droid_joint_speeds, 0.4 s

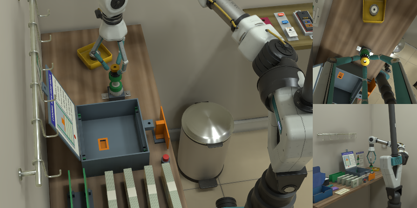R joints 115 60 -90 91 -81 105 27, 545 -314 144, 0 0 -100, -100 -9 0, 36, tips 0 -24 199, 21 12 199, -21 12 199. Torso joints 251. Base. Camera 495 790 1276, -5 -64 -77, -100 4 4

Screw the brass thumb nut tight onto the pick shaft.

[-0.03, 0.00, 0.05, 0.00, -0.01, 0.02, -2.08, 0.80, 0.000, 0.000, 0.000, 0.000, 0.000, 0.000, 0.000, 0.000, 0.000, -0.002, 0.000, 0.000, 0.000]
